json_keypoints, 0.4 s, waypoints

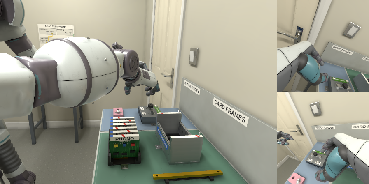R 639 -34 193, -13 69 -71, 98 17 -1, 70, tips 21 13 153, 34 103 154, 9 103 155. L 714 303 185, 20 -79 -57, -97 -25 1, 16, tips 21 -33 153, 23 -84 155, 9 -54 93. Base. Camera 531 -760 407, 14 95 -28, 99 -14 4
{"right": {"points": [655.0, -117.1, 277.8, 594.8, -41.8, 193.5, 683.4, -26.1, 192.2], "thumb": [21.2, 12.8, 153.0], "index": [33.6, 103.0, 154.3], "middle": [9.3, 103.3, 154.7]}, "left": {"points": [689.2, 398.3, 254.1, 696.1, 298.4, 185.6, 731.0, 307.5, 185.4], "thumb": [21.4, -32.6, 152.9], "index": [22.7, -83.7, 154.9], "middle": [8.6, -54.4, 92.9]}, "base": [0.0, 0.0, 0.000]}

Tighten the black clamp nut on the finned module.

{"right": {"points": [654.7, -117.8, 276.0, 594.2, -42.5, 191.6, 683.2, -26.7, 190.3], "thumb": [21.2, 12.9, 153.1], "index": [33.6, 103.3, 154.3], "middle": [8.8, 103.1, 154.7]}, "left": {"points": [689.2, 398.1, 254.5, 695.8, 298.1, 186.0, 730.8, 307.1, 185.8], "thumb": [21.5, -31.9, 152.9], "index": [22.8, -83.1, 154.2], "middle": [8.6, -54.6, 92.7]}, "base": [-0.1, -0.3, 0.000]}
